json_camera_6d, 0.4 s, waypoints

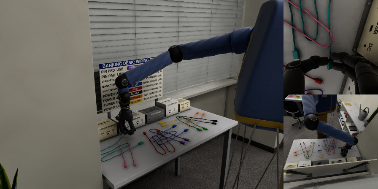R -97 263 1500, 6 94 32, -70 -20 69, 5, tips 0 -17 157, 15 8 160, -15 15 160. Camera 721, -2 -96 -29
{"arm": {"position": [-0.097, 0.263, 1.500], "rotation": [-0.713, 0.265, -0.649, -0.699, -0.195, 0.688], "gripper": 0.005, "thumb": [0.000, -0.017, 0.157], "index": [0.015, 0.008, 0.160], "middle": [-0.015, 0.015, 0.160]}}

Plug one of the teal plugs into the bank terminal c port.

{"arm": {"position": [-0.089, 0.239, 1.496], "rotation": [-0.623, 0.287, -0.728, -0.782, -0.195, 0.593], "gripper": 0.000, "thumb": [0.000, -0.007, 0.152], "index": [0.015, -0.001, 0.155], "middle": [-0.015, 0.006, 0.156]}}
